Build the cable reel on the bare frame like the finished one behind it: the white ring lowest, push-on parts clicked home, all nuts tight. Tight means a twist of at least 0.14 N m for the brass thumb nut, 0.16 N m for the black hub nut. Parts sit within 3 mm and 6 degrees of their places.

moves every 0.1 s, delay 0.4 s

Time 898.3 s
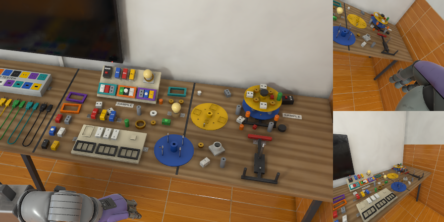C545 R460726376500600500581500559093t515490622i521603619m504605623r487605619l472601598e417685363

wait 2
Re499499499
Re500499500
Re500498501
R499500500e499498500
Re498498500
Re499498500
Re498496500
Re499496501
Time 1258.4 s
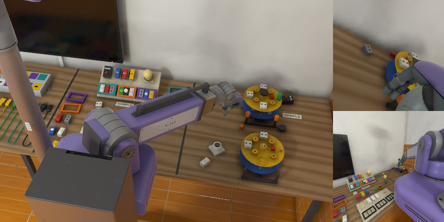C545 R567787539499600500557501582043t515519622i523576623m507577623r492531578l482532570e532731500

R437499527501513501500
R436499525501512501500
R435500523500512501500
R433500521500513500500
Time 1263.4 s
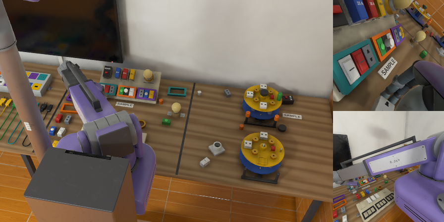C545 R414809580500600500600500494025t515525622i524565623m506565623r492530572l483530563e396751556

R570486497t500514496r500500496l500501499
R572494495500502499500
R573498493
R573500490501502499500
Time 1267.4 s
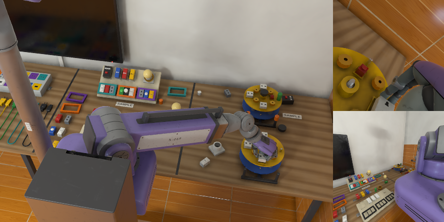C545 R595793478501600500597499477025t515525622i523565623m506565623r492529564l483531557e545735471

R500504500
hold
R500501500
hold
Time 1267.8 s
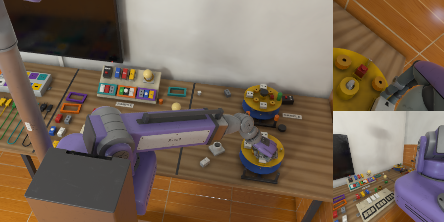C545 R596794478503600502597498475025t515525622i523565623m506565623r492529564l483531557e545737471

hold
Rt500507499i500496499m500496499r500500499l500500501
R500499500t499500500i500499500m500501500r500500499l500500499
Rt500499500i500501500r499500500l501500500
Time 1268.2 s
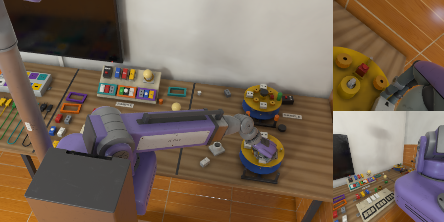C545 R596795478503600502597498475025t515525622i523565623m506565623r492529564l483531557e545738471

R499499500m500501500r499500500l501500500
R499499500501500500500t501500500i500501500m500501500r500500501
Rt500499500i500502500m500501500r501500500
Rt500496500i500504500m500504500
Rr500500499
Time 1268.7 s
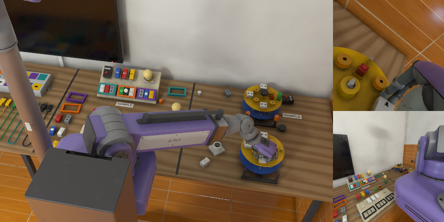C545 R596795478503600502597498475028t515523622i524565623m507566623r492529564l483531556e545738471

Rt500499500i500505500m500504500r499500503l500499504
Rt500501500r499501506l499500508
Rt500503500l499500507
R499493501l500502509
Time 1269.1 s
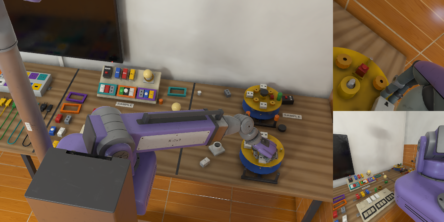C545 R596795478503600503597498475030t515522622i524567623m507568623r492529565l483531556e545738471

R499482502r500501503
R493474512r500501503l500502505
R484473527r500501503l500501503
R473480542r499501503l500501502
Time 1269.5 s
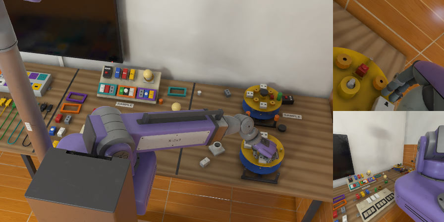C545 R596795478503600503597498475037t515521622i524573623m507572623r492529571l482530562e545738471

R465489551499500500500l500501502
R459496554r500500502
R456499555r500500501l501500501
R453500554l501500501
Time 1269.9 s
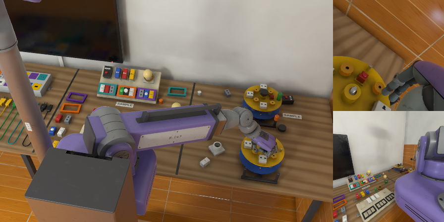C545 R594789480503600503597498475035t515522622i524573623m507572623r492531575l482532568e542731474

R452500552
R449500550500499502500
R447500547
R444500545
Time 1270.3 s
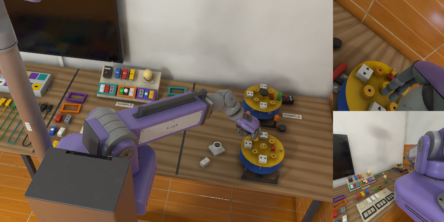C545 R579784502503600501597497475035t515522622i524573623m507572623r491531578l481533570e530729490

R442500541
R439500538
R437500534
R435500530
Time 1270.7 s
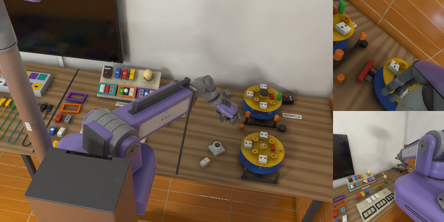C545 R561784522503600501597498476035t515522622i524573623m507572623r491531578l482532570e516729506

R434500526500500502500
R431501523
R431501519
R430500515
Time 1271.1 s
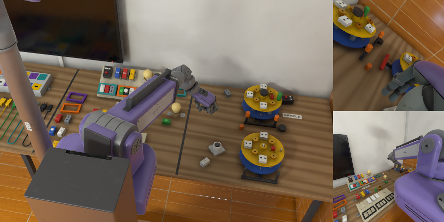C545 R538784537503600501597498476035t515522622i524573623m507572623r491531578l482532570e498729518

R429500511499499502500
R429500507
R429500503
R429500499
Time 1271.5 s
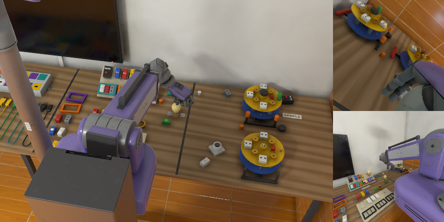C545 R516784546502600501597498476035t515522622i524573623m507572623r491531578l482532570e478729526

R430501495
R433506490
R439514487
R452525487499500502500
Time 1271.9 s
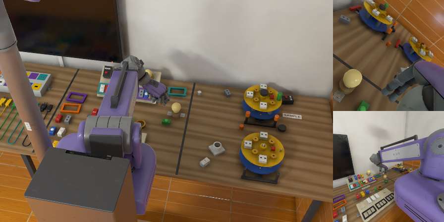C545 R486784551502600500597498476035t515522622i524573623m507572623r491531578l482532570e456729529

R466535490
R481538494
R491536497
R497526498
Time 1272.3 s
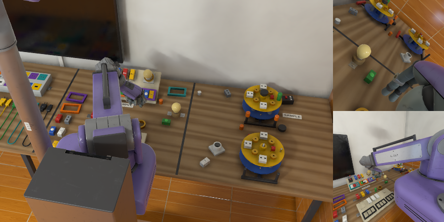C545 R463786549502600501597498477035t515522622i524573623m507572623r491531578l482532570e436730527

R500514499
hold
hold
hold
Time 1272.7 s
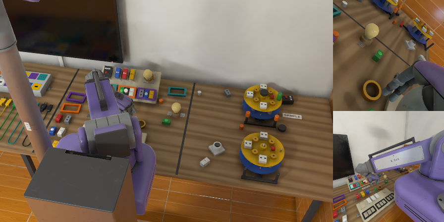C545 R451800546501600500597499476035t515522622i524573623m507572623r491531578l482532570e429741526

hold
R501509499t500502500i500495500m500498500
R501518499t500506500i500492500m500494500
R501520500i500491500
R501514500t500505500i500491499m500494500
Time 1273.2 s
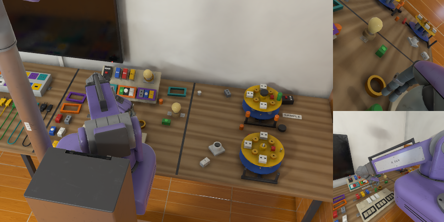C545 R450804546500600500597500476035t515522622i524573623m507572623r491531578l482532570e429744527

R501507500t500505500i500493499m500494500
Rt500505500i500494499m500494500
Rt500500499i500499500m500494500
Rt500504499i499499500m500498499
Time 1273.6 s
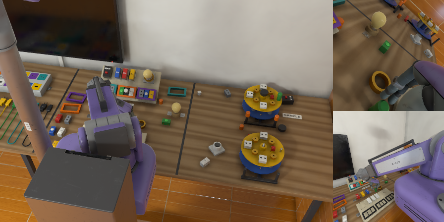C545 R450810546500600500597500477023t515527622i524565623m507567623r491531578l482532570e429749527

Rt501510497i499497499m499497498r500499497l501500498
Rt501513496i499495499m499497497r500499496l502499496
Rt501510497i500496499m500496498r500499496
Ri499495499m500495498r500499496l502499496
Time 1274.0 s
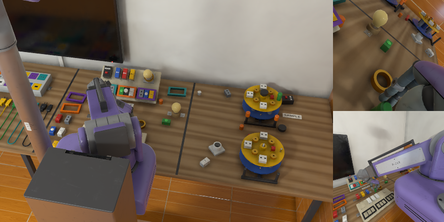C545 R450811546500600500597500477017t515529623i524560622m507562624r491531578l482532570e429750527

Rr500499496l501499496
R501493499r500499496l501499496
R501481499t501509497r500499496l501499496
R502465500500499501500t501510497r500499496l501500496
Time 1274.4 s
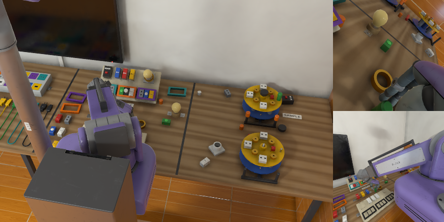C545 R450811546500600500597500476016t515531622i524560622m506563623r491531575l483531566e429750527

R503451501r500499496
R512442506500498500500t501511497i499495499m500494498r500499496
R524441513500497500500t501512496i499494498r500500496l500501498
R540450520500495500500r500500496
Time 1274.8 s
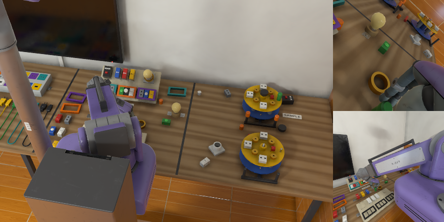C545 R450807546500600500597500476016t515530622i523559622m506562623r492529571l483530561e429748527

R555468522500493500500
R566483520501491499500r500500497
R572494516501491499500
R574498511501491499500
